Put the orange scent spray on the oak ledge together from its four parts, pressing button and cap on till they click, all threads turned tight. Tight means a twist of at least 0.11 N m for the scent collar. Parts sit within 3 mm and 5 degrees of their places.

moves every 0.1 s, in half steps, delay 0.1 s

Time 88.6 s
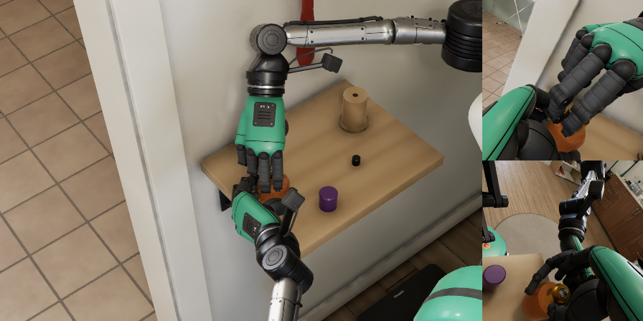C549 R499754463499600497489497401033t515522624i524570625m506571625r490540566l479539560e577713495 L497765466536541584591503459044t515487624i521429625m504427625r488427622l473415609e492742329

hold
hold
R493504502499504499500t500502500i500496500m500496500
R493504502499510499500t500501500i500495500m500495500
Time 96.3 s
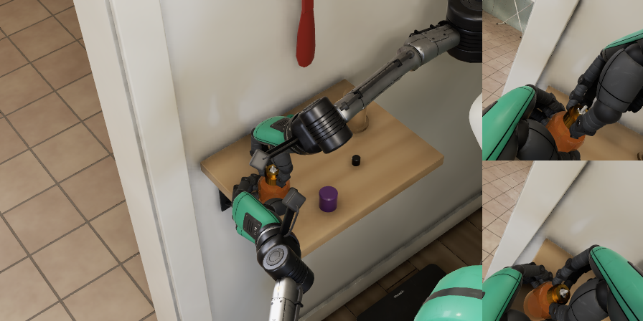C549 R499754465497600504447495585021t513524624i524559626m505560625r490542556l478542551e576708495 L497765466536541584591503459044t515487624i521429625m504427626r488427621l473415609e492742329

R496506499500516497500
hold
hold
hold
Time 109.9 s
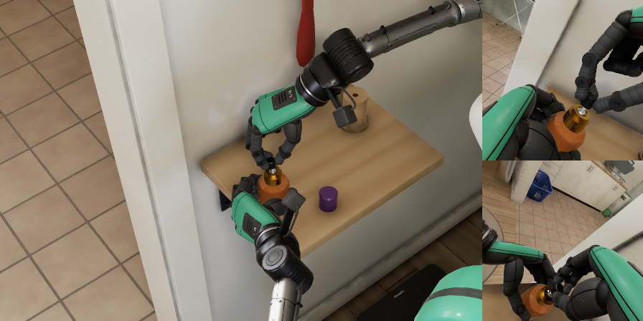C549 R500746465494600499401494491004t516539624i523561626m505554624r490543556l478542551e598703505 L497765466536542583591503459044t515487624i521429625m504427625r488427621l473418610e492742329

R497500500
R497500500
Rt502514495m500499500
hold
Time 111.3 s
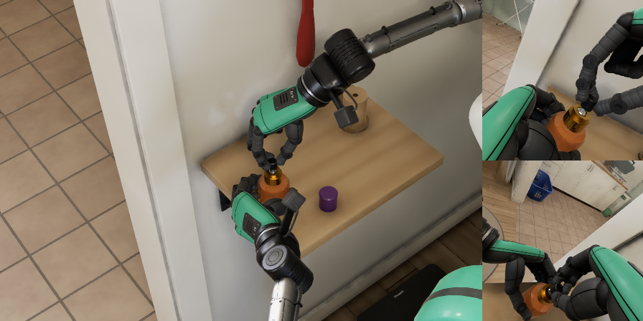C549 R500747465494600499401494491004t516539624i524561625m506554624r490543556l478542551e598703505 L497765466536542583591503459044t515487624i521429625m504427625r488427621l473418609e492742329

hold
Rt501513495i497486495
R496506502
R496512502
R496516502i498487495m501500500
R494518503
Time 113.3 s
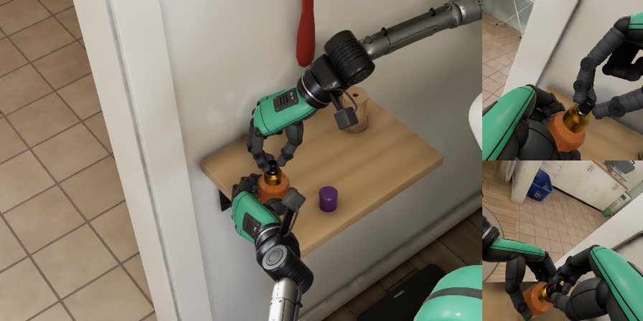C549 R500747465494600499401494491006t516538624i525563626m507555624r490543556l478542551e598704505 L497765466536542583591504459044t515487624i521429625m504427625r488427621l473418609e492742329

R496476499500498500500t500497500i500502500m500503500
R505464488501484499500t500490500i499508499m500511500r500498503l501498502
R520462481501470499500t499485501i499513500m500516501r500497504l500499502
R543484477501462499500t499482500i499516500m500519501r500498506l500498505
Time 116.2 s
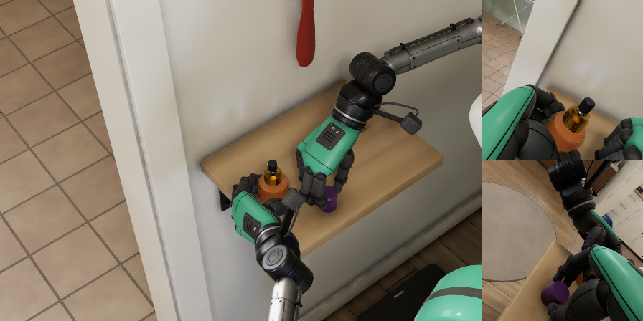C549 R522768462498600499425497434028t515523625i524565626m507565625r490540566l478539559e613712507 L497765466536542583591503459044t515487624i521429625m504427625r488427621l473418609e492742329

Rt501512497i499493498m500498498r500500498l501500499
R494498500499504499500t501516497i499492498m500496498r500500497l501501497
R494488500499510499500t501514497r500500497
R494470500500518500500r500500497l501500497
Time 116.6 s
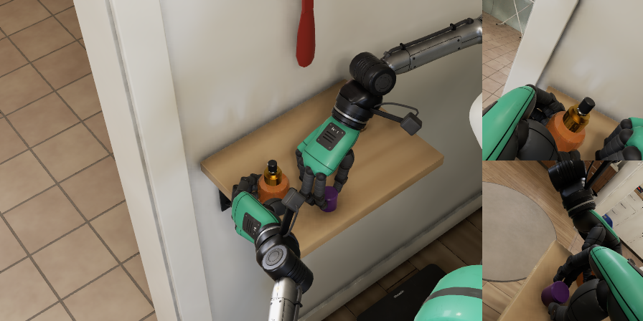C549 R522767462498600498425497434026t514524624i524564626m507565625r490540564l479539558e613712507 L497765466536542583591503459044t515487624i521429625m504427625r488427621l473418609e492742329

R492454500501526499500r500500497l500500498
R483438501501532499500m499494498r500500497l500500498
R473426503500536500500t502514497i499491498r500500497l500500498
R462422503500536500500t503516496i498490497m499493497l500501498e517462502
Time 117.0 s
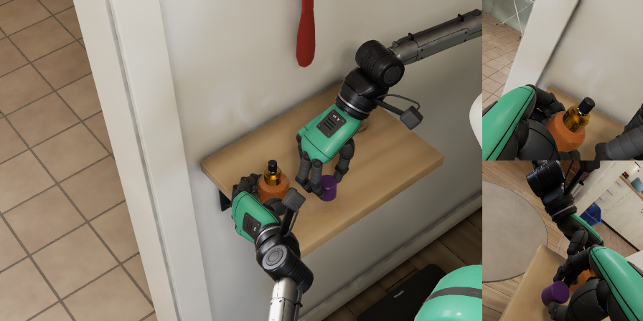C549 R521758462498600499415498448025t514525624i524565626m507565625r490540560l479540555e614708507 L497765466536542583591504459044t515487624i521429625m504427625r488427621l473418609e492742329

R448424504500534500500t503517496r500501498l500501498
R432436506499534499500t503518496i498490497r500501498l500501498
R420452508499534499500
R422472507500534500500r499501499l500501499
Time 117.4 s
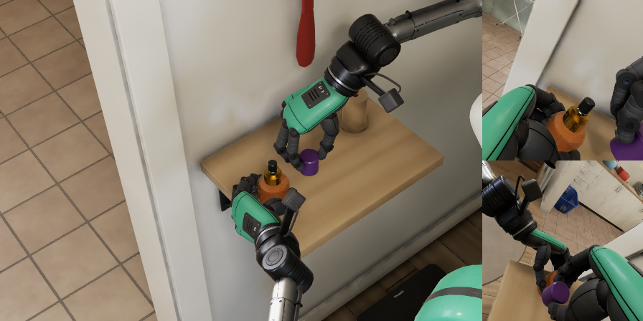C549 R512743463498600499405498470025t515524624i524564626m506564624r490541558l478541552e607701507 L497765466536542583591504459044t515487624i521429625m504427625r488427621l473418609e492742329

R438494505500528500500
R461506504500520500500
R480508504t502518495r500502499
R490504502501504501500
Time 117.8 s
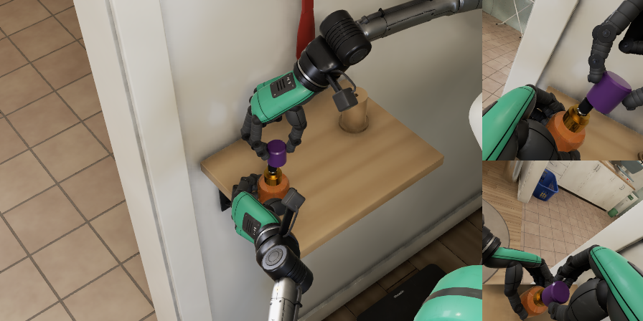C549 R500739464498600499401498489025t515525624i524564626m506564624r490541557l478542551e596699504 L497765466536542583591503459044t515487624i521429625m504427625r488427621l473418609e492742329

R494504500
hold
Rt502521494i498488496m500492497
R493506502496500499500t503527491i498485495m500489496
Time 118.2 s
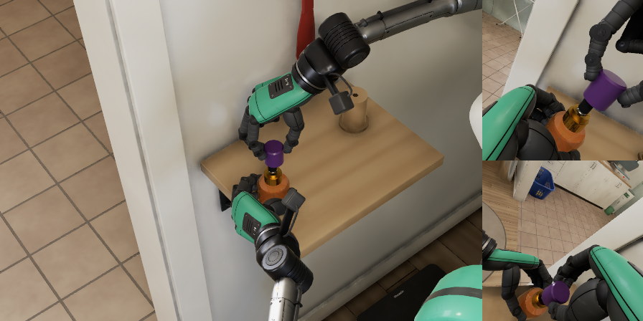C549 R499739464497600500400497491024t514525624i524564626m506564625r490543556l478542551e595699504 L497765466536542583591503459044t515487624i521429625m504427625r488427621l473418609e492742329

R489510503494500497500t503528490i498484494
R489516503t504529490i497483494m500487495
R492520500i497483494
R494524500
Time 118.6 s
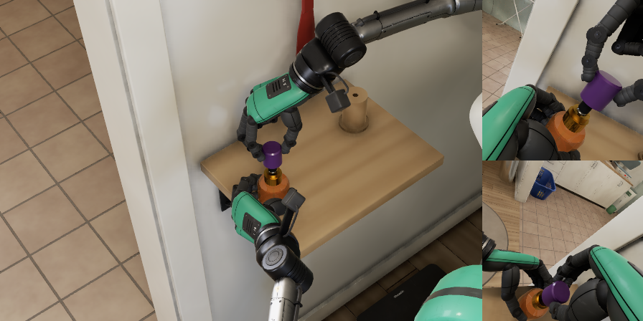C549 R499741464498600497400498491024t513526624i524564626m506564625r490543556l478542551e595700504 L497765466536542583591503459044t515487624i521429625m504427625r488427621l473418609e492742329

R494526500t505529490
R494524500
R494522500e543502512
R494518500e543500512
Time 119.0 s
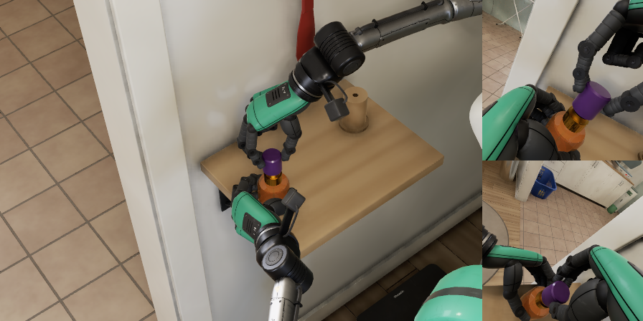C549 R499745464498600497400498491024t514525624i525564626m507564625r490543556l478542551e595702504 L497765466536542583591503459044t515487624i521429625m504427625r488427621l473418609e492742329

R496518502e537502510
R494516500499500499500e539504511
R496518502
R494522503
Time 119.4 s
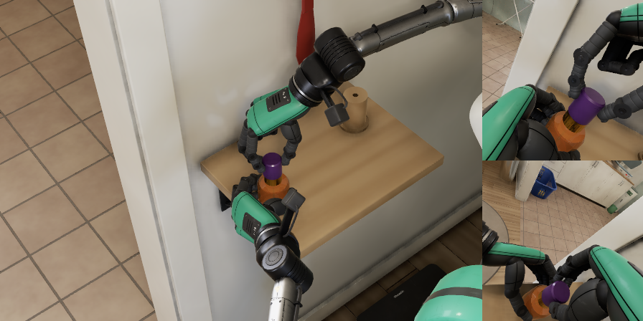C549 R499747464498600497400498491024t514525624i525564626m507564625r490543556l478542551e595702504 L497765466536542583591504459044t515487624i521429625m504427625r488427621l473418609e492742329

R494524503
hold
hold
R496514502
R496504502
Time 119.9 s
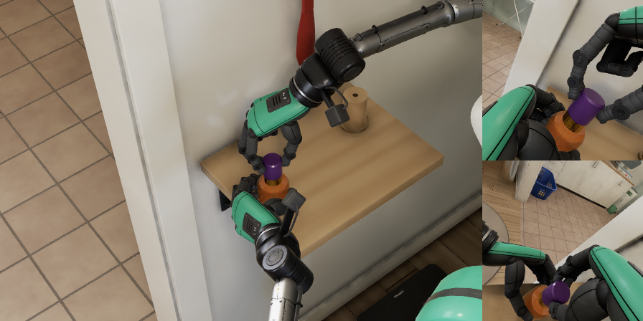C549 R499748464498600497400498491023t514525624i525563625m507563624r490543556l478542551e595702504 L497765466536542583591504459044t515486624i521429625m504427625r488427621l473418609e492742329

R494500500t506530490
R494500500
R494500500
hold
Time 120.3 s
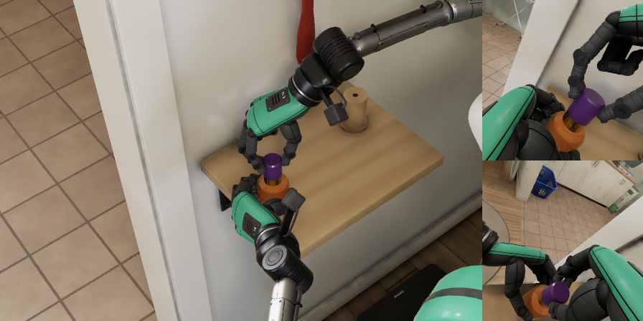C549 R499747464499600497400499491024t514525624i525563626m507564625r490543556l478542551e595702504 L497765466536542583591504459044t515486624i521429625m504427625r488427621l473418609e492742329

R494500500
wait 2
R496502502t503515496i498491498m499494498 Lt500485498i500508498m501505499r500502500l498501500
Rt499500500i500499500m500499500 L497506500t501500500i500501500m500501500r500501500l500499500
Rt500499500i500501500m500501500 L497504500t500501500i500499500m500499500r500499500
R494500500t500499500i500501500m500502500 L497500500t500501500i500498500m499498500r500498500l500498500
R494498500t501499500i500502500m500502500 L494500497t499501500i500498500m500498500r500497500l500498500
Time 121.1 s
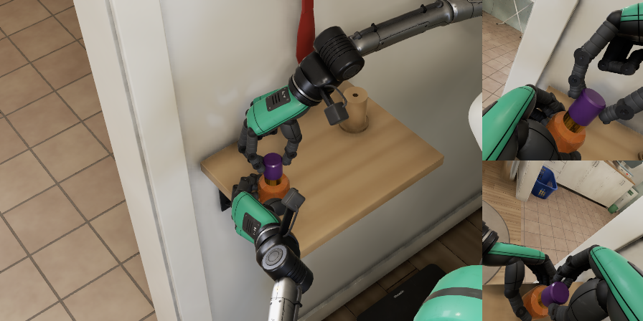C549 R499747464499600497400498491027t514523625i525565626m506565625r490543556l478542551e595702504 L497765466536542583591503459047t515489624i521428625m504426626r488426621l473417609e491742329

R494494500t501498500i500503500m500502500 L493498493t500502500i500497500m500497500r500497500l500497500
R497480500t501494499i499509499m500508499r500498504l501498502 L488492481t500506500i500490500m500491500r500491500l500495500
R499462499t500490500i499514499m500513500r500499503l501497503 L482482467t500510500i500485500m500486499r500486500l500493499
R508442494t500487500i499516499m500517500r500498507l500499504 L475472450t500513500i500482500m500483499r500483500l500490497
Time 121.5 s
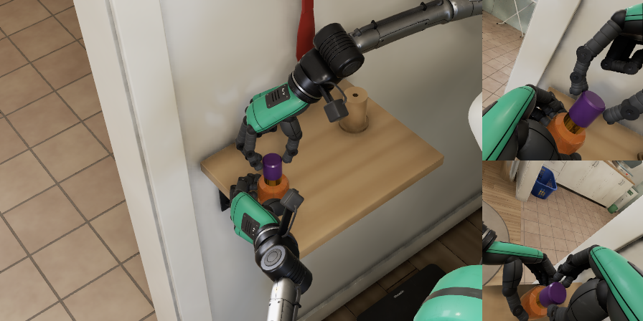C549 R499745465499600497400498491034t515520624i525569626m506569625r490542557l478541552e595701504 L496764464536542583591503459055t515492624i521422625m504421626r488421622l473413609e491741328

R518434489t500489500i500513500m500513500l500499504 L471466440t500508500m500488500r500488500l499491497
R523436486t500494500i500507500r500500504e554474512 L471466440t500503500i500494500
R524450489m500503500r500500502e557476512 L474470449r500498500l500499500
R514474494r500500502l501500502 L483482468
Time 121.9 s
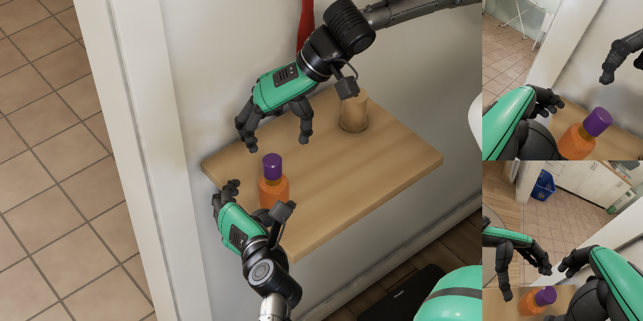C549 R502732463498600497400498491065t515507624i524587625m506586625r490541564l478539557e597696505 L492757453536542583591503459084t515503624i521404625m504404626r488404622l472403606e491733317

R501494499
hold
Rl500500501
hold
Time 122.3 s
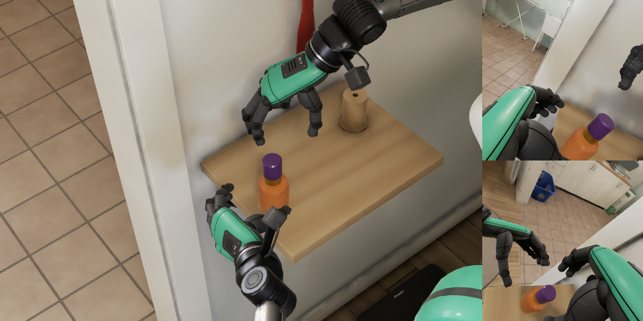C549 R505728462499600497400498491066t515506624i524587625m506587625r490541566l479539558e598694505 L490754449536542583591503459084t515503624i521404625m504404626r488403622l473403606e491729313

R496502499
hold
R496500499
hold
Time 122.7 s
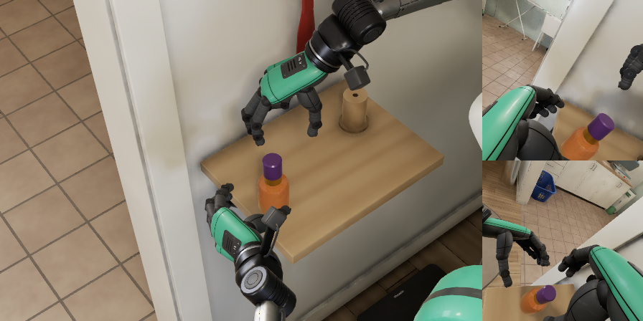C549 R505728462499600497400498491066t515506624i524587625m506587625r490541566l479539559e598694505 L490754449536541583591503459084t515503624i521404625m504404626r488403622l473403606e491729313

hold
hold
hold
hold
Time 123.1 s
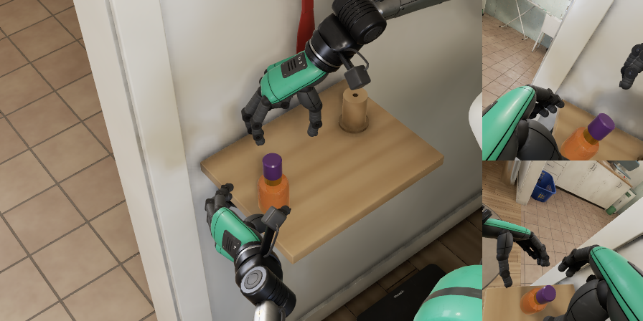C549 R505728462499600497400498491066t515506624i524587625m506587625r490541566l479539559e598694505 L490754449536541583591503459084t515503624i521404625m504404626r488403622l473403606e491729313

hold
hold
hold
hold
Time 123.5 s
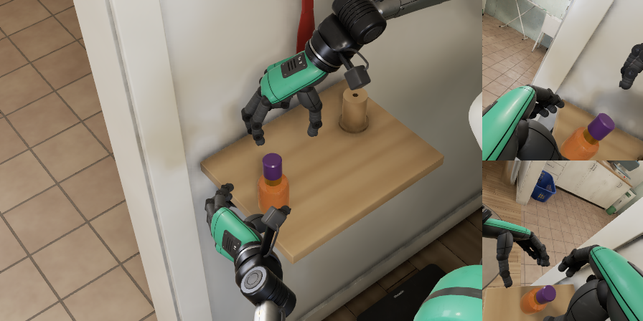C549 R505728462499600497400498491066t515506624i524587625m506587625r490541566l479539559e598694505 L490754449536541583591503459084t515503624i521404625m504404626r488403622l473403606e491729313

hold
hold
hold
hold
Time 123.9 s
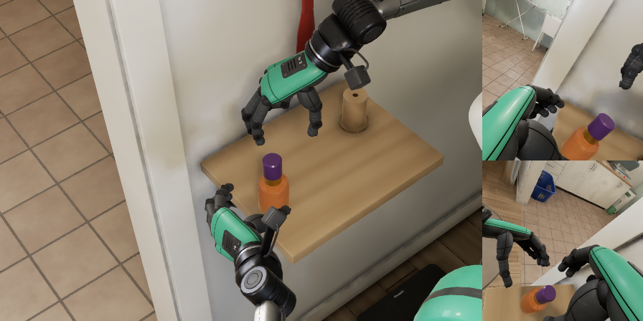C549 R505728462499600497400498491066t515506624i524587625m506587625r490541566l479539559e598694505 L490754449536541583591503459084t515503624i521404625m504404626r488403622l473403606e491729313

done
